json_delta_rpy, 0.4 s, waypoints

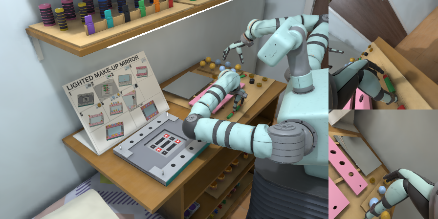R 468 -426 135, 0 0 -100, 100 -8 0, 81, tips 13 -10 103, 18 89 104, 3 90 105. L 364 -176 26, -1 0 -100, 20 98 0, 41, tips 13 -2 105, 13 -76 106, 5 -37 63. Base. Camera 147 934 754, 40 -73 -56, -89 -45 -5

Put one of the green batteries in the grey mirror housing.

{"right": {"position": {"x": 0.3, "y": 0.4, "z": 0.8}, "rotation": {"roll": 0.2, "pitch": 0.1, "yaw": 0.1}}, "left": {"position": {"x": 0.0, "y": 0.0, "z": -2.0}, "rotation": {"roll": 0.2, "pitch": -0.2, "yaw": 0.6}, "grip": 0.38, "thumb": {"thumb_x": 0.0, "thumb_y": -9.1, "thumb_z": 0.0}, "index": {"index_x": 0.0, "index_y": 9.0, "index_z": 0.0}, "middle": {"middle_x": 0.8, "middle_y": 0.0, "middle_z": -0.4}}}
